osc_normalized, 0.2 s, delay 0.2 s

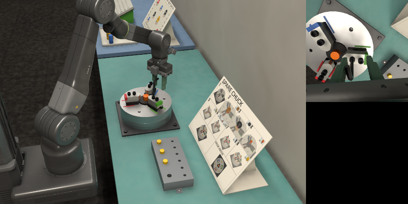R 505 301 202, -1 -1 -100, 61 -79 0, 40. Base. Camera 195 -969 1051, 17 79 -59, 98 -22 0

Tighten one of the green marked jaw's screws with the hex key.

[-0.025, 0.003, 0.002, -0.006, 0.007, -0.001, 0.28, 0.000, 0.000, 0.000]
